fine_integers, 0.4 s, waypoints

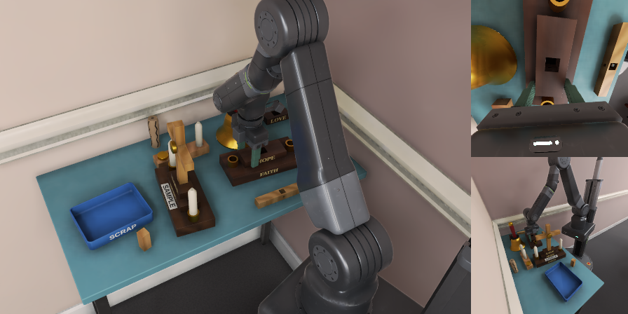R 493 -192 52, -1 1 -100, -98 22 1, 57. Camera -128 536 971, 49 -53 -70, -72 -70 3
49264,-19218,5186,19657,-24478,-175,5707

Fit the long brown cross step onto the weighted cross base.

49248,-19213,5091,19683,-24524,-184,7006
